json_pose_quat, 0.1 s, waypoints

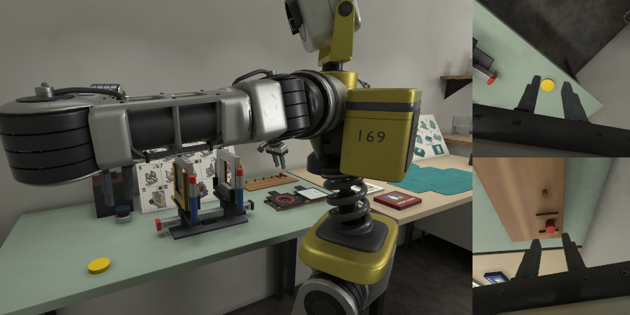R 462 -594 71, -9 -33 -94, 96 -26 0, 33. L 380 320 222, 0 0 -100, 0 100 0, 34. Base. Camera -161 613 450, 58 -78 -24, -80 -60 -1
{"right": {"position": [0.462, -0.594, 0.071], "rotation": [0.106, 0.783, 0.597, -0.138], "gripper": 0.033}, "left": {"position": [0.380, 0.320, 0.222], "rotation": [0.000, 0.002, 1.000, -0.001], "gripper": 0.034}, "base": [0.000, 0.000, 0.000]}

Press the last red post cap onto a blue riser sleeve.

{"right": {"position": [0.462, -0.598, 0.039], "rotation": [0.106, 0.785, 0.595, -0.138], "gripper": 0.031}, "left": {"position": [0.379, 0.319, 0.223], "rotation": [0.003, 0.003, 1.000, -0.003]}}
